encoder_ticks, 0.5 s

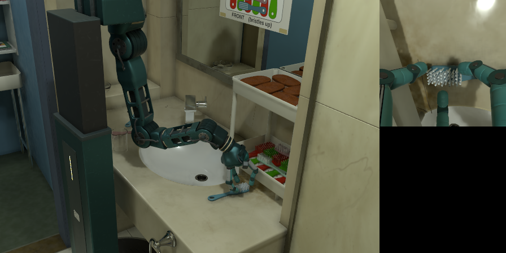R joints 67 5 110 18 -61 162, 297 -391 40, 21 -20 -96, -62 73 -29, 52, tips 0 -35 152, 30 17 152, -30 17 153. Torso joints 664. Base. Camera -636 -1215 855, 57 69 -43, 78 -63 3
2808,2107,3296,2252,1357,3893,52,0,-35,152,30,17,152,-30,17,153,664,0,0,2048

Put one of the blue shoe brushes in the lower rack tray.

2808,2097,3262,2261,1400,3876,50,0,-32,152,28,16,152,-27,16,153,664,0,0,2048
